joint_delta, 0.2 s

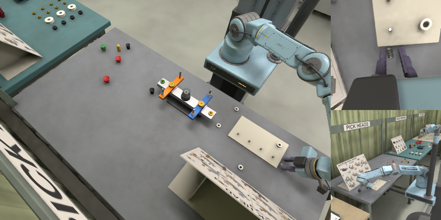R joints -63 69 -36 45 -26 110 90, 513 448 20, 5 -50 -86, -99 -10 0, 26. Torso joints 481. Base. Camera 951 228 775, -40 -31 -86, -63 78 1

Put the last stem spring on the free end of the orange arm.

R498500501506504493504500 B500500500
